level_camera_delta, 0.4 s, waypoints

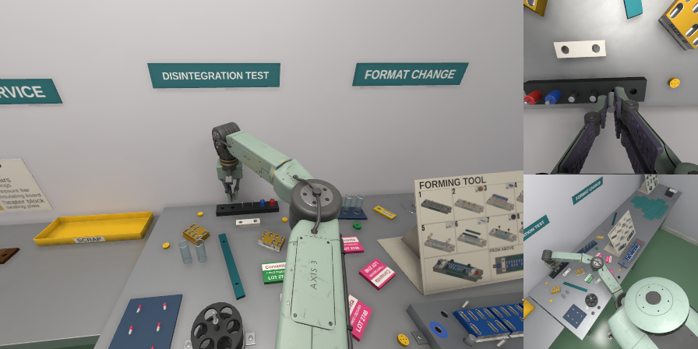R -109 448 641, -1 99 13, -100 0 -7, 9. Base. Camera 541, 0 49 87, 100 0 0

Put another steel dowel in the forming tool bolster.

R631470400499536501491 B500500500
